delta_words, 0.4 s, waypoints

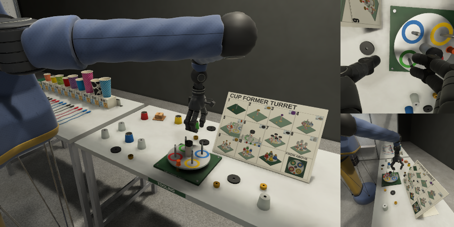R 125 558 1082, -1 100 0, -57 -1 -82, 62, tips 0 -47 175, 15 38 165, -15 37 165. Base. Camera 710, -1 40 91, 100 2 0

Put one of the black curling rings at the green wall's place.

R right 17 down 14 away 30 cw 9 close 7t500506493i500500500m500501499 B500500500
